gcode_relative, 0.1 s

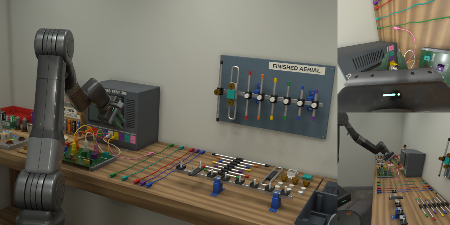R 372 507 156, 55 42 -72, -49 -54 -69, 21. Base. Camera 99 -1245 644, 26 94 -24, 97 -25 4

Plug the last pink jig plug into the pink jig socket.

G91 G1 X11.0 Y0.1 Z-2.7 A-6.2 B-3.5 C7.5 S20.8
